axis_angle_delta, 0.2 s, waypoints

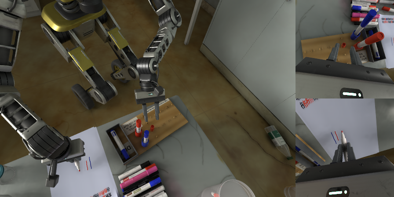R 396 -404 58, 0 0 -100, -48 -88 0, 14. L 488 -97 90, 52 -36 -77, -57 -82 0, 34. Base. Camera 650 -323 670, -35 41 -85, 71 70 4

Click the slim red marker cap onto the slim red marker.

right position: 0.0 0.0 -0.8; rotation: 0.61 -0.34 0.71 0.3; gripper: 0.0
left position: 0.4 -0.3 -1.1
base: 0.0 0.0 0.0
